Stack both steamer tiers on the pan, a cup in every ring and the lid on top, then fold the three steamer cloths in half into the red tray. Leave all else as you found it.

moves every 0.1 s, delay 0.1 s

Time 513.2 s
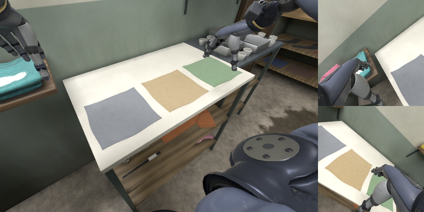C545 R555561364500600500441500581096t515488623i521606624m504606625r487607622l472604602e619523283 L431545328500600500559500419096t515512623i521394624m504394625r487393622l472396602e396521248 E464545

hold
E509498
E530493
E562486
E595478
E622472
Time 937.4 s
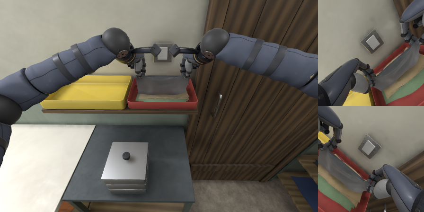C540 R530570382497597522487477597001t516542623i523558625m506557624r490543556l478542551e601540302 L483570383503597522485522404000t516458622i523443625m506444624r490457556l478458551e411552308 E500540

R500489507e495492501 L499489507
R500489508 L500489508
R500490508 L500490508
R501491508 L500491508
R501491509 L500491509
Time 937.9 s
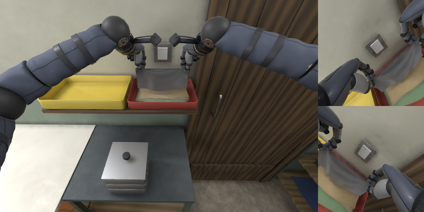C540 R530564387497597522487477597001t516542623i523558625m506557624r490543556l478542551e598538303 L483565387503597522485522404000t516458622i523443625m506444624r490457556l478458551e415549309 E500540

R500491510 L500491510e507491502
R500492511 L500492511
R500494511 L499494511
R500496511 L500496511
R501499512 L500498512
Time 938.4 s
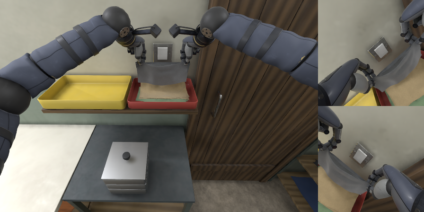C540 R530561393497597522487478597001t516542623i523558625m506557624r490543556l478542551e594537305 L484561393503597522485522404000t516458622i523443625m506444624r490457556l478458551e419546310 E500540

R500501511 L500501512
R500505508 L500505508
R500508503 L500509503
R500510497 L499510497
R500510493 L499510493
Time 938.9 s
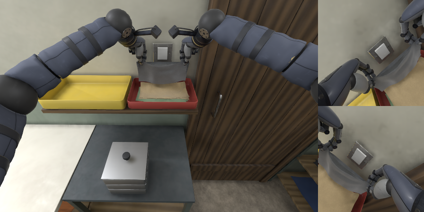C540 R530565395497597522487477597001t516542623i523558625m506557624r490543556l478542551e592538306 L483565396503597522485523404000t516458622i523443625m506444624r490457556l478458551e420548311 E500540

R500510492 L500510491
R501510492 L500510491
R500510492e507502497 L500510493
R500510493e506500497 L500510493
R500509493 L500509493
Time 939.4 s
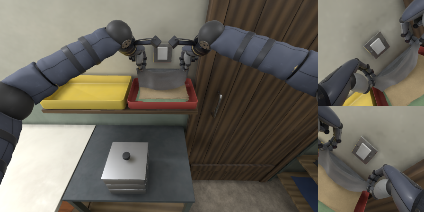C540 R530570392497597523487477596001t516542623i523558625m506557624r490543556l478542551e596540305 L484570392503597522485523404000t516458622i523443625m506444624r490457556l478458551e416551310 E500540

R500508493 L499508494
R500507495 L499506495
R500506496 L500505496
R501504497 L500505497
R501503498 L500504497
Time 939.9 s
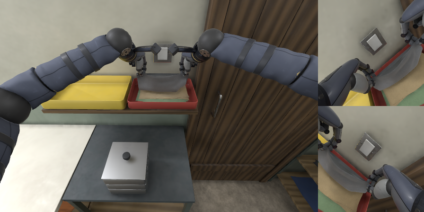C540 R530573389497597523487477596001t516542623i523558625m506557624r490543556l478542551e598542304 L483573390503597522485523404000t516458622i523443625m506444624r490457556l478458551e414553309 E500540

hold
R500500499
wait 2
R500502498 L500502499
R500504497 L500504497
R500506496 L500505495
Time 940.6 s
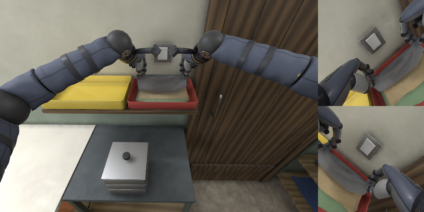C540 R530575388497597522487477597001t516542623i523558625m506557624r490543556l478542551e599542304 L483575389503597522485523404000t516458622i523443625m506444624r490457556l478458551e414554309 E500540

R500506495 L499506495
R500507494 L499508494
R500508494 L500508494
R500508493 L500508494
R501508493 L500508494e494501497
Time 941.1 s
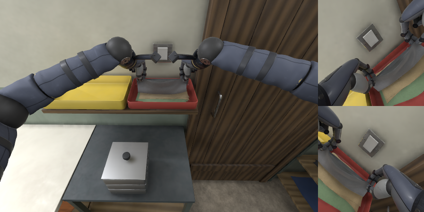C540 R530579385497597522487477597001t516542623i523558625m506557624r490543556l478542551e601544303 L483579385503597522485523404000t516458622i523443625m506444624r490457556l478458551e412556308 E500540

R500508494 L500508493
R500507494501500500500 L500507493501500500500
R500507493 L499507494
R500508493501500500500 L500508493501500500500
R500508493501500500500 L500508493501500500500
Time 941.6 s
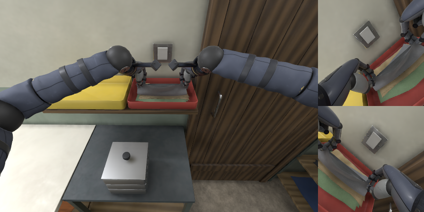C540 R530582382496597524487476596001t516542623i523558625m506557624r490543556l478542551e603546302 L483582382503597524485524404000t516458622i523443625m506444624r490457556l478458551e409558307 E500540

R500508493501500500500 L500508493
R500507493 L500507493501500500500
R500507493501500500500e503500498 L499507494
R500507494 L500507494
R500505495 L500506494
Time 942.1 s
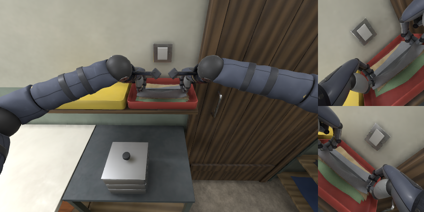C540 R530587378497597526487474596001t516542623i523558625m506557624r490543556l478542551e605548301 L483587379503597525485525404000t516458622i523443625m506444624r490457556l478458551e407561306 E500540

R500505496 L500505495
R500505497 L499504497
R500504497 L499504498
R500503498 L500503498
hold
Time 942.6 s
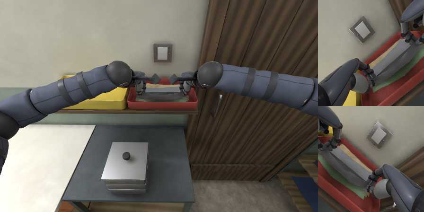C540 R530589376496597526487474596001t516542623i523558625m506557624r490543556l478542551e606549300 L483589377503597525485525404000t516458622i523443625m506444624r490457556l478458551e406562305 E500540

hold
hold
R501500499499500500500 L500500499499500500500
R500500498497500500500 L500500498497500500500
R500499497495500500500 L500499497496500500500
R500499497494500500500 L500499497495500500500
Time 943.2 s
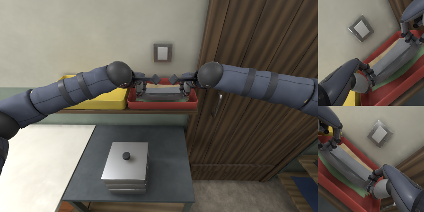C540 R530590375496598521487478597001t516542623i523558625m506557624r490543556l478542551e605548300 L483590376503598522485522403000t516458622i523443625m506444624r490457556l478458551e406562305 E500540

R500500497494500500500 L500500497494500500500
R500500497494500500500 L500500497493500500500
R500500497494500500500 L500500497493500500500
R500500496494500500500 L500500497494500500500
R500500496494500500500 L500500496495500500500
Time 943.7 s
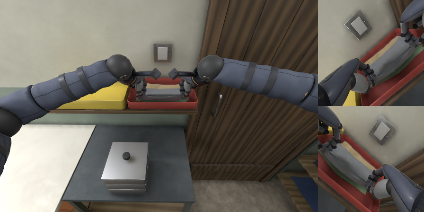C540 R530590374496599511487489599001t516541623i523558625m506557624r490543556l478542551e604547301 L483590374503599511485511402000t516458622i523443625m506444624r490457556l478458551e408560306 E500540

R500499497494500500500 L499500496495500500500
R500500497495500500500 L499500498495500500500
R500500498496500500500m500495498 L500500498495500500500
R500500499497500500500
R500500499498500500500 L500500499498500500500
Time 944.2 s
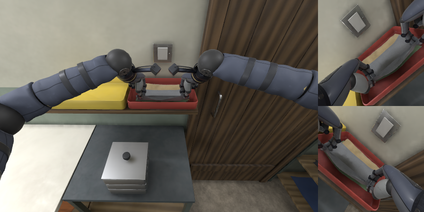C540 R530590372496600502487498599001t516541623i523558625m506557624r490543556l478542551e603547302 L483590372503600501485502401000t516458622i523443625m506444624r490457556l478458551e409559307 E500540

Rt500504498i500498499m500498499r500499502l500499501 Lt500497499i499503499m500501500r500501502l500501501
R500499501t499495500i500503500m500504500r500498506l501498505 L499499501t499506501i500497500m500495501r500502506l501501503
R500499502t499488502i500506501m500507501r500497507l501497506 L500499502t499512502i500493501m500492502l501502507
R500500502t499487502i500507501m500508501r500499508l501498507 L500500502t499513502i501492501m500492501l501501505
R500500502t500491502 L500500502t500509502i500495501r500500502
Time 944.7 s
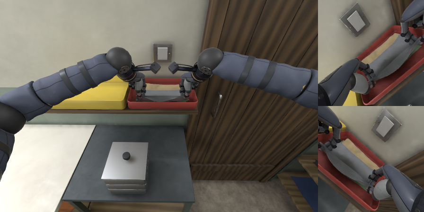C540 R530590372496600500487499599012t515535623i523562625m507561625r490540562l479539556e602547302 L483590373503600500485501401012t515466624i523439625m506438625r490459561l479460556e410559307 E500540

Rm500502500 L500500502t500503500i500498500r500500502l500500502
R500499501l500500501 L501499502r500500502
R500499502r500500501 Lr500500502l500500502
Lr500500502
Lr500500502
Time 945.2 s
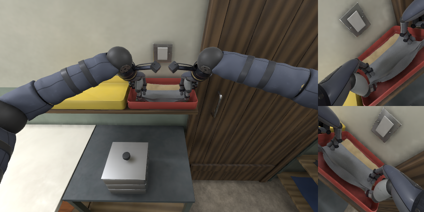C540 R530590373496600500487499599022t515528625i523565625m507565625r490540566l479539559e602547303 L483590374503600500485501401021t515471624i523435625m506435625r490459564l478461559e410559308 E500540

hold
hold
R500498499 L500497500
R500495499 L500495500e501493501
R500493500e500494499 L500493499
R500492499e500494499 L499493499
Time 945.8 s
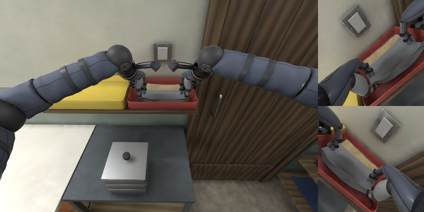C540 R530588373496600500487499599022t515528625i523565625m507565625r490540566l479539559e602545302 L483588373503600500485501401021t515471624i523435625m506435625r490459566l478460559e410557308 E500540

R500491498e500495499 L499492498
R500491497e500495499 L500491497
R500491497 L500490497
R500491497499500500500 L500490497
R500490498 L500490498
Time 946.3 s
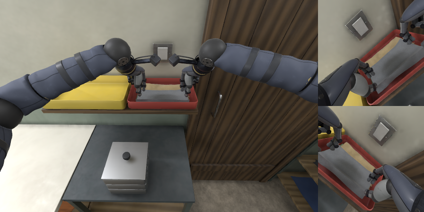C540 R530583372496600500487500599022t515528625i523565625m507565625r490540566l479539559e602543302 L483583372504600500485501401021t515471624i523435625m506435625r490459566l478460559e410555308 E500540

R500490498 L500491498
R500492499 L500492499
R500493499 L500492499
R500493499 L500493499
R500494500 L500495499
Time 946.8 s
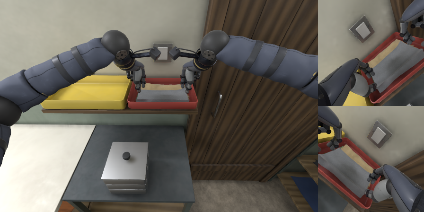C540 R530579371496600500487500599022t515528625i523565625m507565625r490540566l479539559e602541302 L483578372503600500485501401021t515471624i523435625m506435625r490459566l478460559e410553308 E500540

R500496500 L500496500
R500496500 L500496500
hold
hold
hold
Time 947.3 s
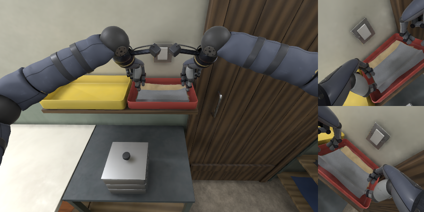C540 R530577371496600500487500599022t515528625i523565625m507565625r490540566l479539559e601540302 L483577372503600500485501401021t515471624i523435625m506435625r490459566l478460559e411552308 E500540

R502500496501500500500t500499500i500501500m500501500 L498500497t500502500i500499500m500499500
R504499493t500497500i500503500m500503500 L495499493t500504500i500497500m500497500
R506498490501500500500 L493498490501500500500m500497500
R507498488501500500500t500497500i500503500m500504500 L491498488t500504500i500496500m500496500
R510498486502500500500t500496500i500504500m500504500 L488499486502500500500t500504500i500496500m500496500
